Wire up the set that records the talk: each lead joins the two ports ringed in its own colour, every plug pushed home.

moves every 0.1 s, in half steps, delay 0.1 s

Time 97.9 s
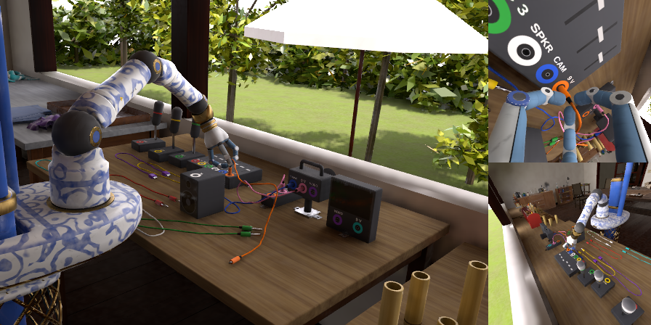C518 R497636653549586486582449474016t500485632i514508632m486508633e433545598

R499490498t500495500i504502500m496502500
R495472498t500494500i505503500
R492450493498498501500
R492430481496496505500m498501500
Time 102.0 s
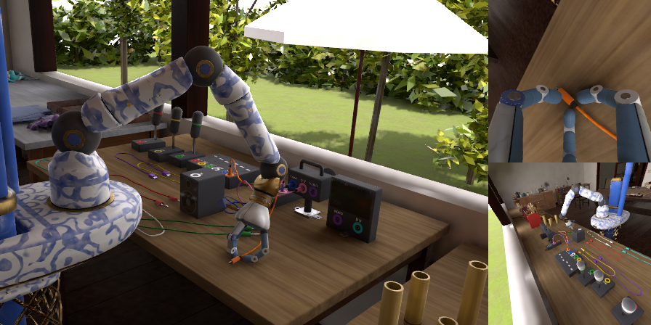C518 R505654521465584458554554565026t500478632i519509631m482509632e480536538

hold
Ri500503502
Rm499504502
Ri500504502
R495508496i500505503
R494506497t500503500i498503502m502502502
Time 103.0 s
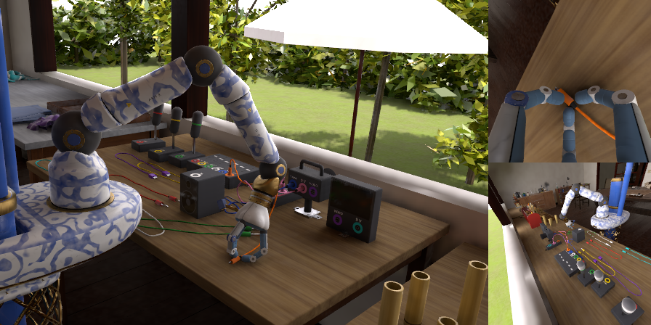C518 R504654521465584459554554565018t500483632i515507632m485507632e480535537

Rt500504500i496499500m505499500
Rt500499500i495499500m505499500
Rm504499500
Ri496499500m500501500
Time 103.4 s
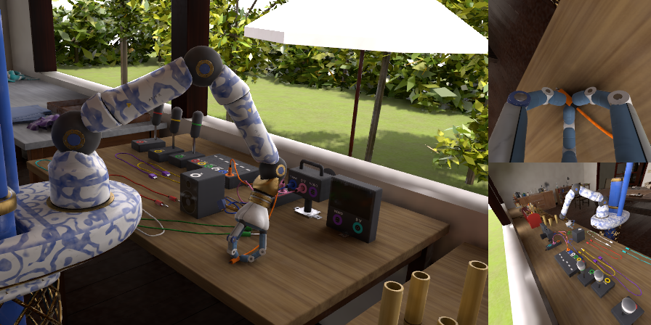C518 R504654520465584458554554565011t500484632i511505632m489505633e480536538

Ri496499500
Rt500502499i498500499m503500499
Rt500504498i496499497m506498497
R499502498
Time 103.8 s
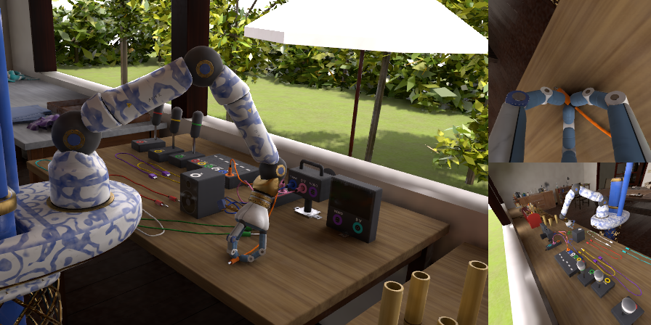C518 R504654520465584458554554565010t500485632i510504632m489505632e480536538

R499492498
R499480498
R500468500i495499497
R500464500t500501500i495498497m505498497
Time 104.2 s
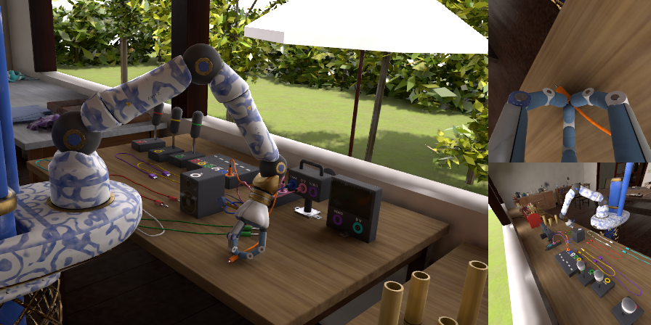C518 R504650520465584458554554565007t500487631i510504631m491504631e478533537

R500468500t500502500i494498496m506498497
R500474500t500502499i493497495m507498496
R498486501t500504498i492497495m508497495
Rt500504498i491496494m509496494
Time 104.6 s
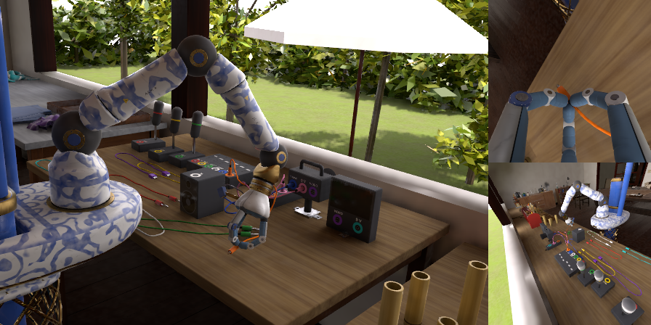C518 R504645520465584458554554565005t500489630i510504631m491504632e476529537

R500500500t500504498i490496494m510496494
Rt500504499i489496493m511495493
Rt500503499i489496493
Rm512496492
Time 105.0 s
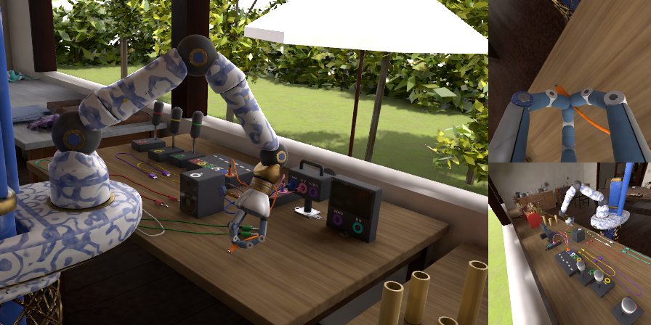C518 R504645520465584458553555564002t500492629i509503632m491503632e476529537

R501498502t500504499i488496492
R501482506
R504466512500502496500
R506458524499506489500t500504498m512495491
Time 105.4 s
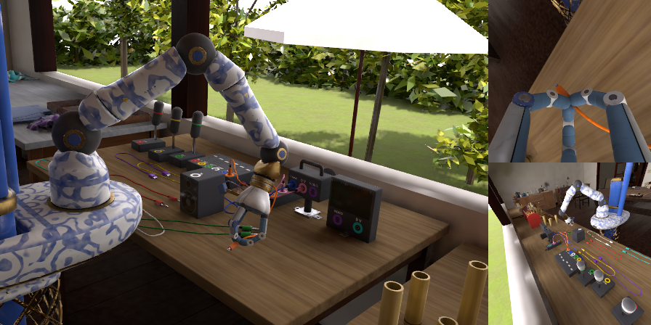C518 R505641521466584458555554564002t500492630i509503633m491503633e474527537

R510456540496508484500
R517458557494512476500
R521462568495516469500
R523466581497520461500
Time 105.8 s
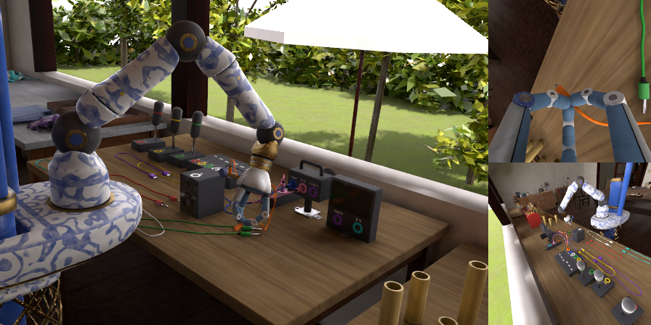C518 R508632533478588458569545557002t500492629i509503633m491503633e467520543

R524470587499522455500
R523474590501526452500e459476538
R525476589503528451500
R525478584508528451500
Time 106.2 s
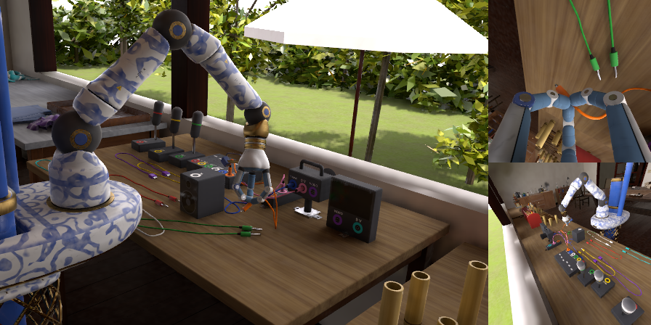C518 R514626553502592460590516541002t500492629i509503633m491503633e458515552

R522478583509526450500
R521480582512526450500
R521480582515526451500
R522480583519526451500
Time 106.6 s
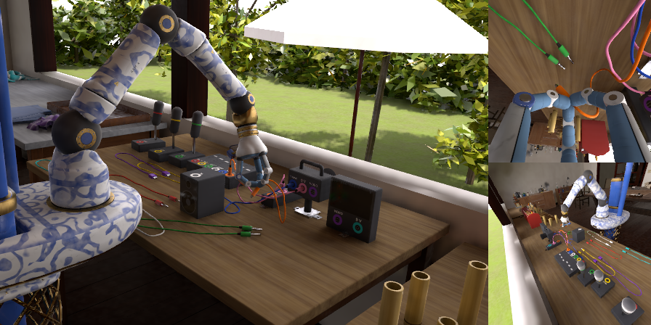C518 R520622572529589465595477521002t500493629i509503633m491503633e448513562

R523480585522524452500
R525478589523524454500
R526478591524522455500
R526484591526518459500
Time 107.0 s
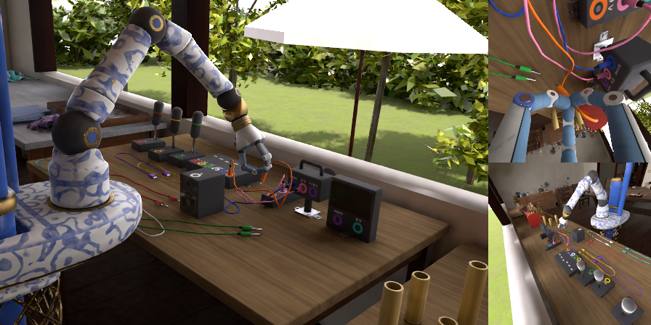C518 R526617591553581472583445497002t500493629i509503633m491503633e439516574

R528492590524516464500
R526514582519512472500
R523538572515508478500
R515558549
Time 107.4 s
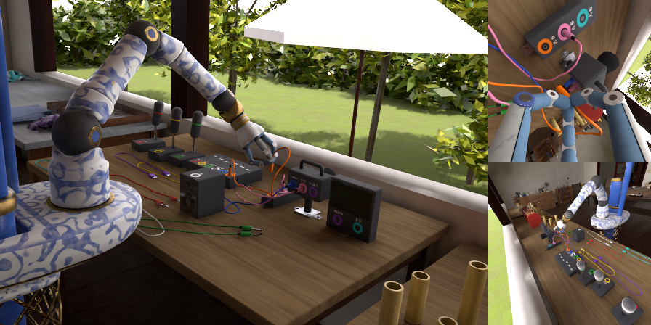C518 R531619610566571478568430479002t500493629i509503633m491503633e434527587

R511570528503500496500
R506560511
R501542502
R500522500
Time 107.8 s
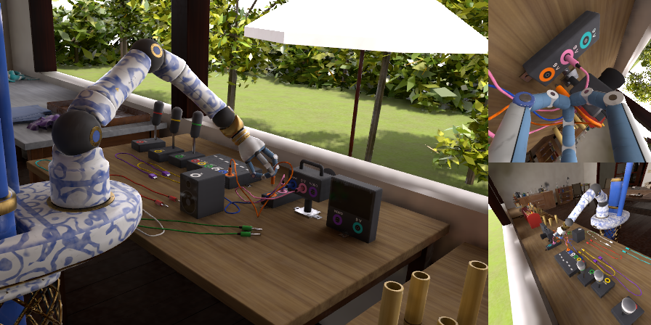C518 R533632614568571479567429478002t500493629i509503633m491503633e436538593

hold
hold
R499498498
hold
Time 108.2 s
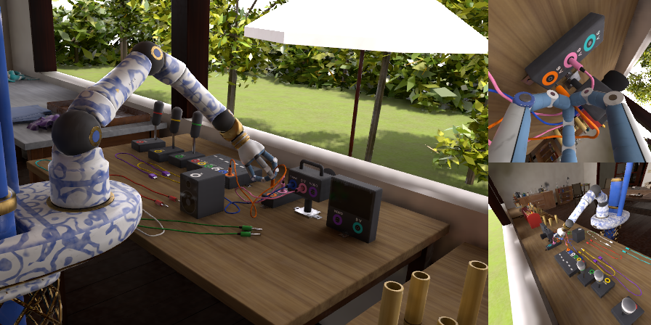C518 R533633614568571479567429478002t500493629i509503633m491503633e436538593

hold
hold
hold
hold
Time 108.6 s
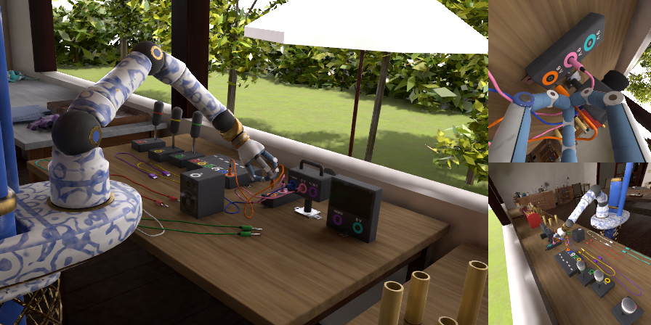C518 R533633614568571479567429478002t500493629i509503633m491503633e436538593

hold
hold
hold
hold
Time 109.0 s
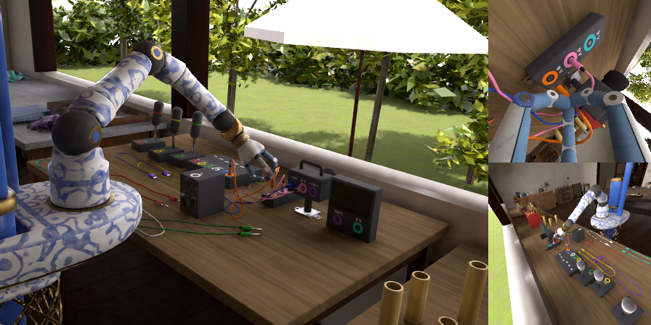C518 R533633614568571479567429478002t500493629i509503633m491503633e436538593

hold
hold
hold
hold
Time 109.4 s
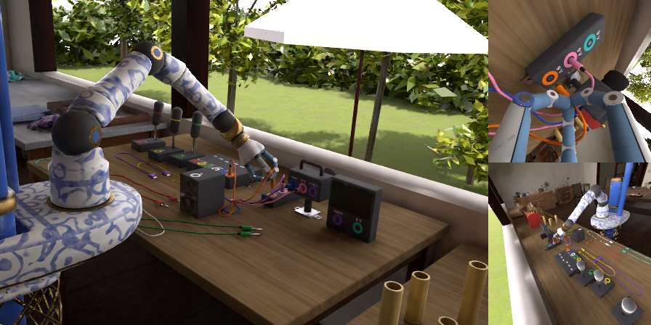C518 R533633614568571479567429478002t500493629i509503633m491503633e436538593

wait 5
R498504501499500498500
R496508502495500496500
R497510504495500496500
R498508501496500497500e498510505
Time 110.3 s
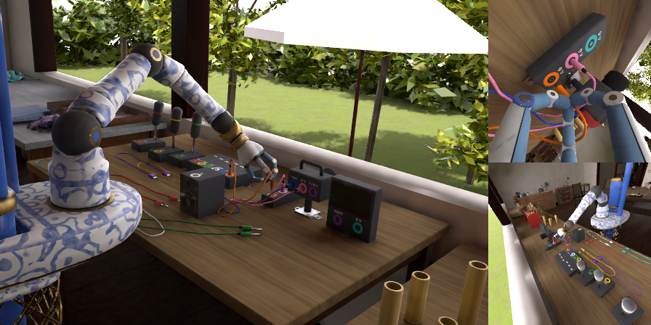C518 R532634614569569477566427480002t500493629i509503633m491503633e435541595

R500504500e501504502
R500502500499500498500e500502500
hold
hold
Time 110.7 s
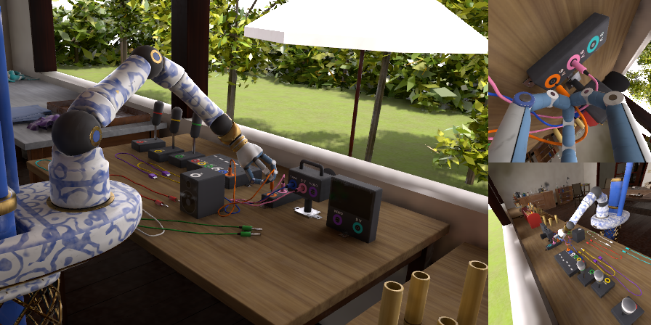C518 R532635614570568477565426480002t500493629i509503633m491503633e435541595

hold
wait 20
R498502501
R496506502
R498508501
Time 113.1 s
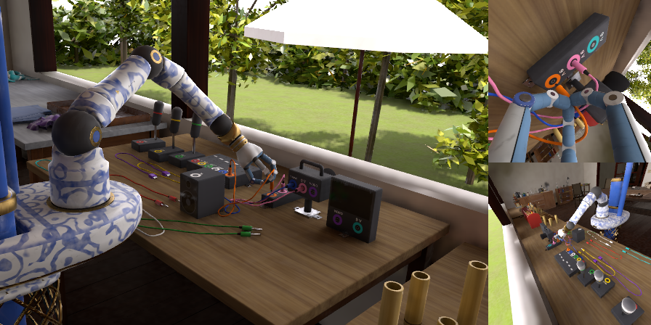C518 R532635615570568477565426480002t500493629i509503633m491503633e435542596

R500506500
R503504496
R503504496
R503504496
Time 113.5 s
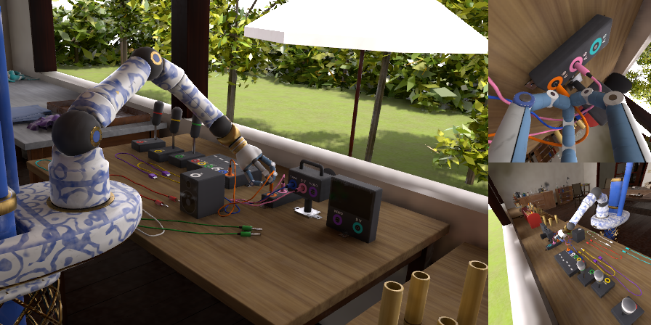C518 R532637614570568477565426480002t500493629i509503633m491503633e435543596

R503502496
R501502497
R500504500
R499508503
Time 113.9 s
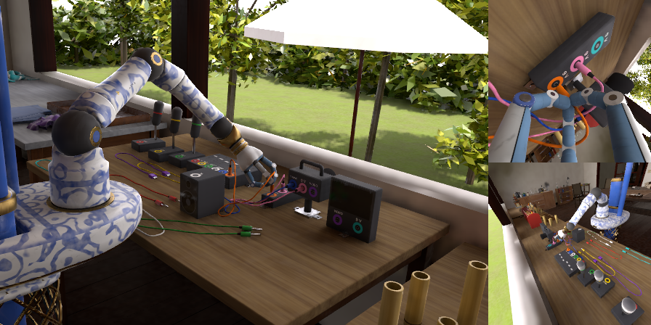C518 R533638614570568477565426480002t500493629i509503633m491503633e435543596

R498510501
R498508501
hold
hold
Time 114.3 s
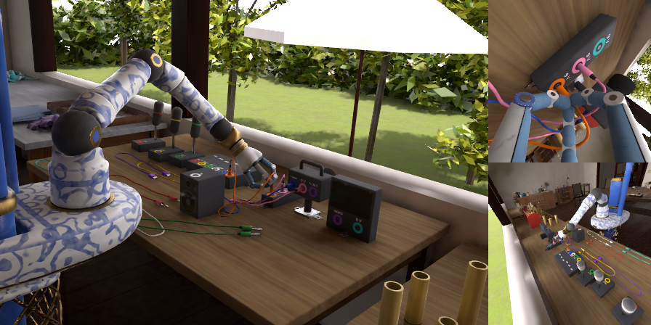C518 R532639614570568477565426480002t500493629i509503633m491503633e435544597

hold
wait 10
R500502500501500502500
R502504499502500508500
R502504499503500514500
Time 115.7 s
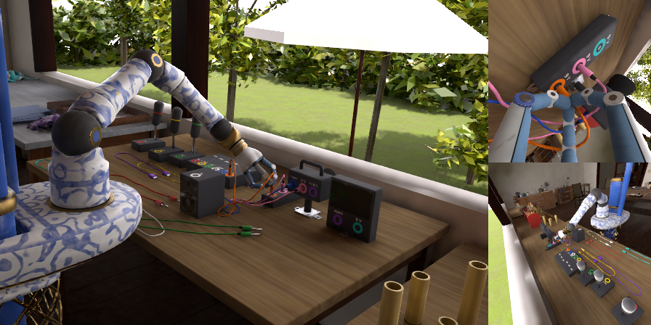C518 R532639614569569477566427480002t500493629i509504633m491503633e437543596

R504506498507500521500
R504508498510500527500
R504508498510500527500
R504508498509500525500
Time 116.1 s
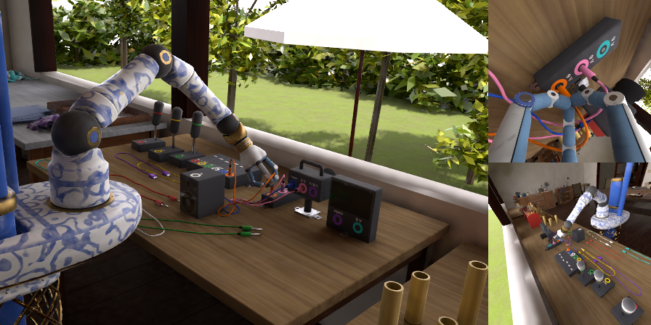C518 R533639614557580481576439477002t500493629i509504633m491504633e447538588

R502512499506500520500
R502518499505500513500
R500528500
R500532500
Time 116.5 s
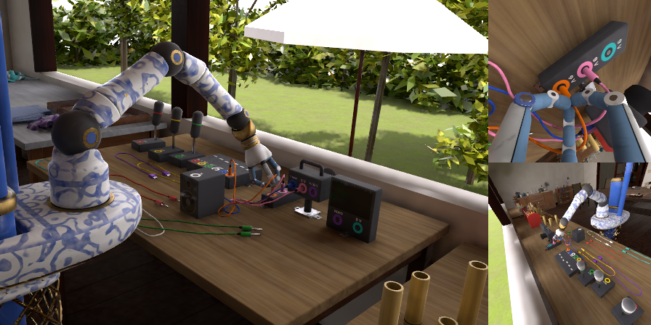C518 R533640614548586484582449474002t500494629i509504632m491504632e452537584

R500538500
R499544498
R501544497t500501501i488493494m512493494
R504540498t500498504i492494498m509494498
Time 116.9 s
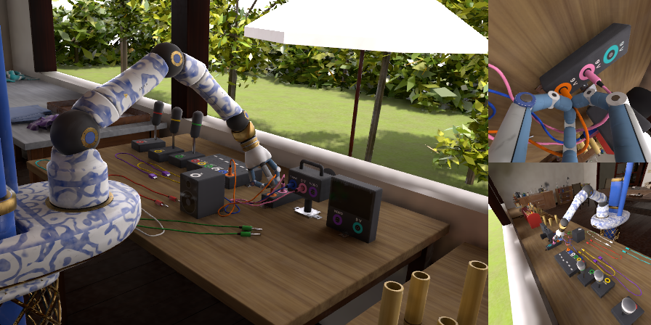C518 R532641614549586485582449474003t500495626i509507630m490507630e452538584

R504530498t500496504i493494499m508495499
R505520497
R505510497
R503504496
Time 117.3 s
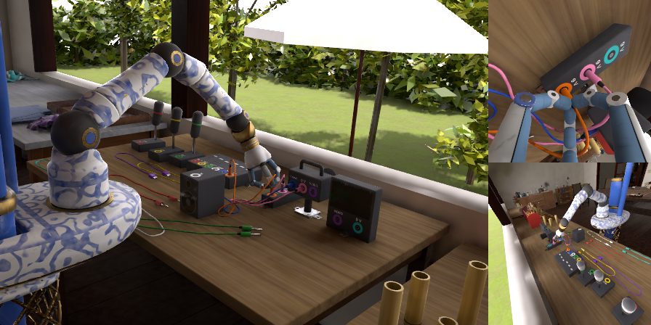C518 R532641614548586485582450474003t500493629i509505631m490505631e452538584

R503504496
Rt500501501i493497497m508497497
Rt500501500i492497496m508497496
Rt500502499i491496495m509496495
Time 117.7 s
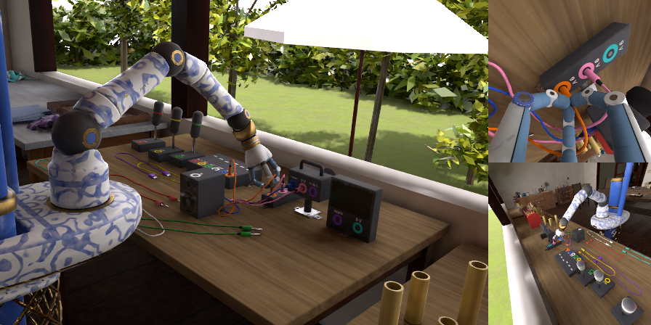C518 R533640614548587484583450474003t500492630i509504632m491503632e452537583

R502506499i490496494m510496494
R502502499t500503499
R500496500t500502499i492497495m509497495
R500490500t500501500i493497496m508498496
R500486500i493498496m507498496
Rm506499496
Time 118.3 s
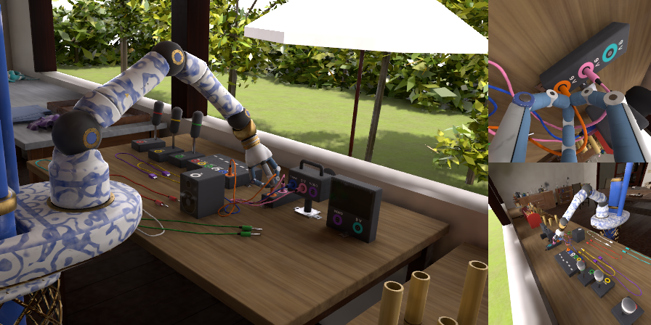C518 R533639614547587484583450474002t500492631i509502633m491502633e452536583

Ri494499497m506499497
Rt500500501
hold
hold
Rt500501500
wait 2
Rt500500499i496500498m505500497
Rt500497500i500502498m500502498
Rt500494501i504505499m496505499
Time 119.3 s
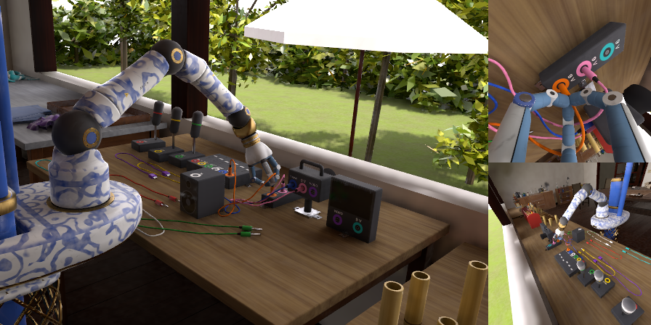C518 R533638614547587484583450474002t500491631i508503633m492502633e452536583

Rt500493501i505505499m495506499
Ri505505501m495505500
Ri503502501m495504500
hold
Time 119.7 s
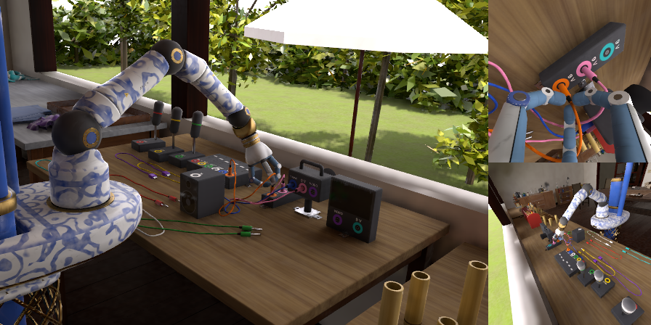C518 R533638614547587484583450474015t500484632i513508632m487508632e452536583

hold
R497490499t500495500i505503500m493504500
R492476498m493504500
R485460492m494504500
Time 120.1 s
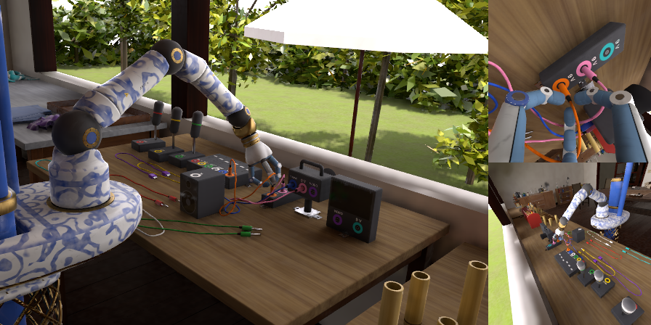C518 R532637614547587484583450474023t500481632i516509633m482510632e451534582

R474446485m499501500
R463440470m502499500
R454444457
R450450449
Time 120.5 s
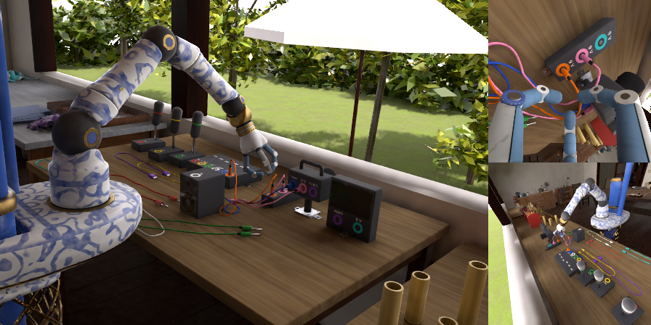C518 R526625609548587485583450474028t500479632i519511633m480512632e443521576

R456460451
R465472460m501499501
R473482471
R484490483
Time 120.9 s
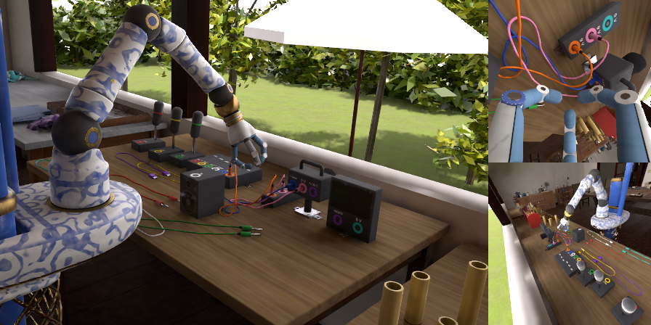C518 R517617599548587485583450474028t500479632i519511633m481511633e436512569

hold
R499498498
hold
hold
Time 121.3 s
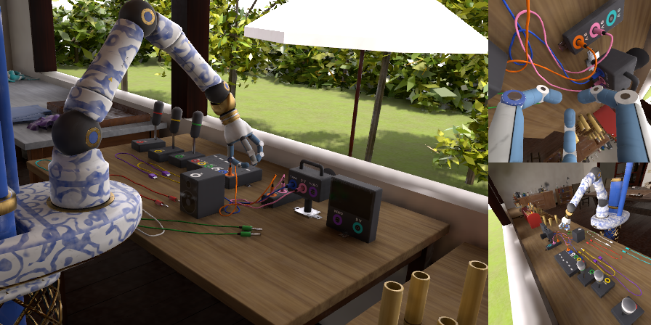C518 R515616598547587484583450474027t500479632i519511633m482511633e435511569

B500502500
B500509500
B500519500
B499529500
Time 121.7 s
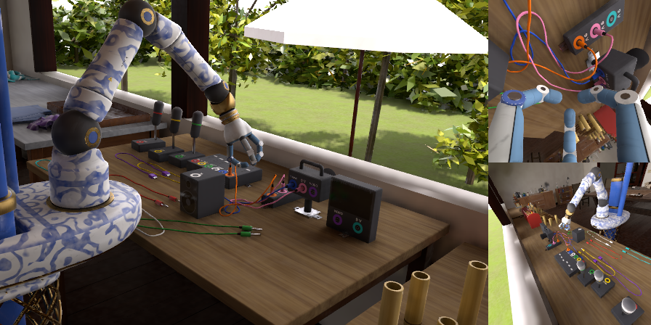C518 R514616599547587484583450474027t500479632i519511633m482511633e432511572

B499537500
B500542500
B500545500
B499548500
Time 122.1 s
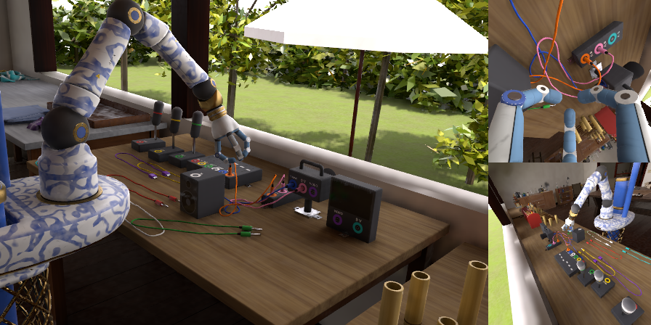C518 R502616612547587484583450474027t500479632i519511633m482511633e420511585

B499548499
B500545499
B500539500
B500532500
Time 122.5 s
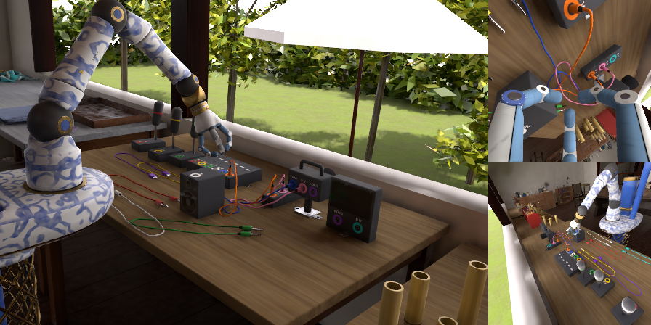C518 R487616627547587484583450474027t500479632i519511633m482511633e406511599

B500524500
B500515500
hold
hold
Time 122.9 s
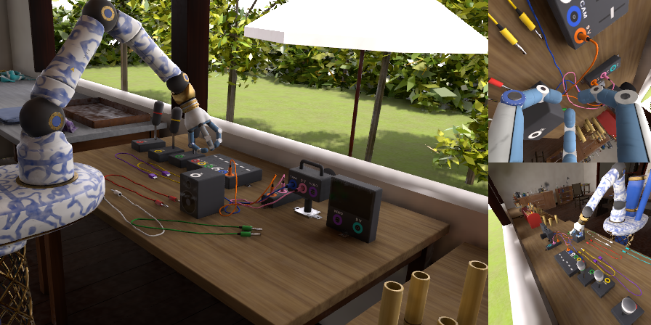C518 R481616633547587484583450474027t500479632i519511633m482511633e401511604

R502500499
hold
hold
hold
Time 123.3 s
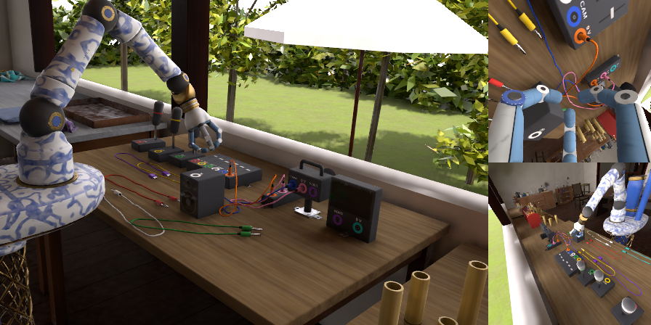C518 R481616633547587484583450474027t500479632i519511633m482511633e401511604

R491490509498498501500t500499501i501500500m499501500
R481484519496494502500
R471490527490488503500t500499500
R470500532484480504500
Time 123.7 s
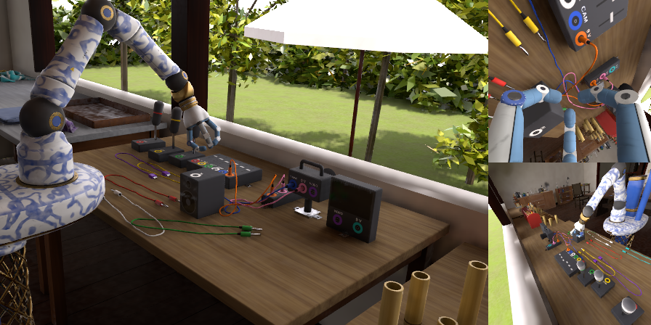C518 R478614636547587484584450478029t500478633i519511633m481511633e399510604

R467508536479470507500
R463510538473462510500
R462514539469458510500
R460516540465456512500
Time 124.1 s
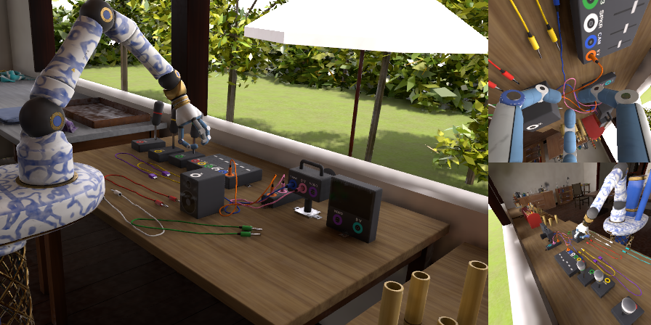C518 R470616644547586480588454509029t500478632i519511633m481512633e398513609

R463516538466454513500
R467514536467452515500
R466516534466454516500
R468514533466454516500
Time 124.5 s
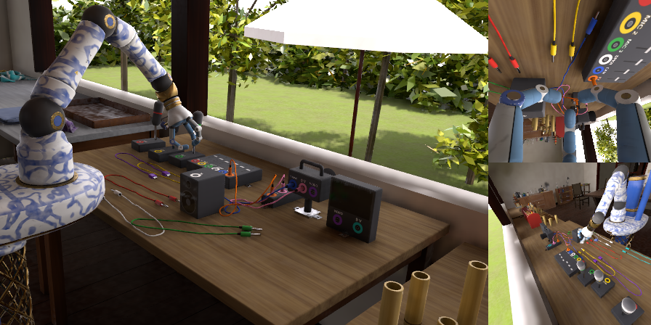C518 R462619652547585474581471551029t500478632i519511633m481512633e398518614

R468514533466454516500
R470514532466454518500
R470514532467454520500
R470514532467456520500
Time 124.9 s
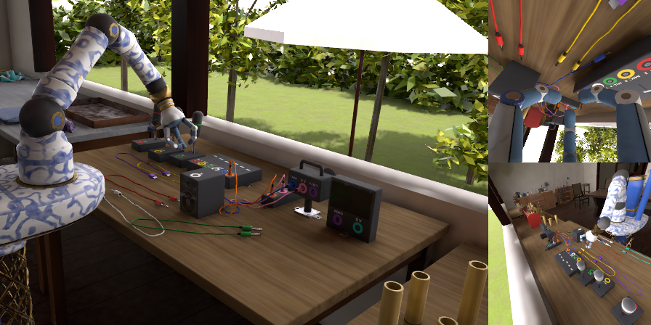C518 R455622659546583469559498581029t500478632i519511633m481512633e399523619

R470514532466454521500
R469516530466454521500
R469518530467456522500
R470518532467456522500
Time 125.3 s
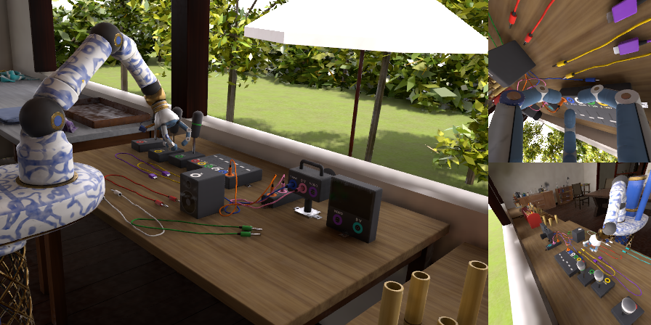C518 R448626666545581463525528593029t500478632i519511633m481512633e400531625

R468520533468456524500
R468522533468456524500
R466528534468456524500
R466532534469458526500
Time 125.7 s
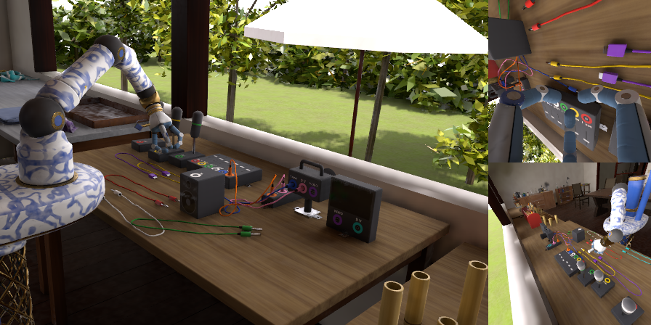C518 R441630673544579457487553584029t500478632i519511633m481512633e399542632

R471536531472462524500
R474540528476466519500
R479542520481474515500
R483544516486480512500
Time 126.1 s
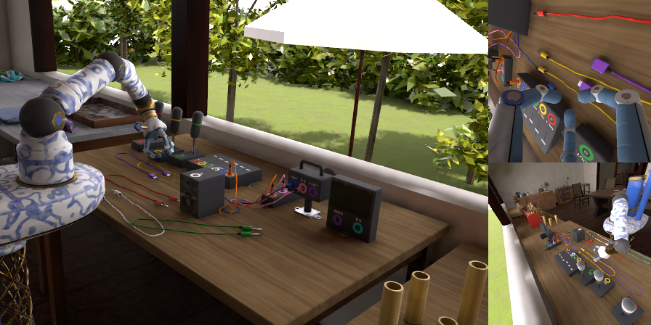C518 R434639680543577453456563564029t500478632i519511633m481512633e397556637

R491542509493490508500
R496536505
R498522501
hold
